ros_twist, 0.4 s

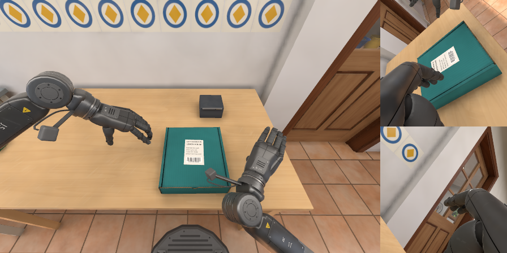R 372 -234 164, 69 -49 -54, 45 -30 84, 96, tips 15 -12 123, 21 106 124, 4 106 126, -13 107 121, -28 103 103. L 371 192 192, 5 1 -100, -9 100 0, 96, tips 15 12 123, 21 -104 125, 4 -106 126, -13 -107 122, -28 -104 102. Base. Head 0 46. Camera 94 1 573, 66 0 -75, 0 -100 0

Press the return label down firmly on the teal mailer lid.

right_twist: {linear: {x: -0.011, y: -0.093, z: 0.056}, angular: {x: -0.07, y: -0.12, z: -0.29}}
right_gripper: {position: 0.096}
right_thumb: {thumb_x: 0.000, thumb_y: 0.000, thumb_z: 0.000}
right_index: {index_x: 0.000, index_y: 0.000, index_z: 0.000}
right_middle: {middle_x: 0.000, middle_y: 0.000, middle_z: 0.000}
right_ring: {ring_x: 0.000, ring_y: 0.000, ring_z: 0.000}
right_little: {little_x: 0.000, little_y: 0.000, little_z: 0.000}
left_twist: {linear: {x: -0.034, y: 0.085, z: 0.047}, angular: {x: -0.03, y: 0.01, z: -0.02}}
left_gripper: {position: 0.096}
left_thumb: {thumb_x: 0.000, thumb_y: 0.000, thumb_z: 0.000}
left_index: {index_x: 0.000, index_y: 0.000, index_z: 0.000}
left_middle: {middle_x: 0.000, middle_y: 0.000, middle_z: 0.000}
left_ring: {ring_x: 0.000, ring_y: 0.000, ring_z: 0.000}
left_little: {little_x: 0.000, little_y: 0.000, little_z: 0.000}
cmd_vel: {linear: {x: 0.000, y: 0.000}, angular: {z: 0.000}}
head: {pan: 0.00, tilt: 0.00}
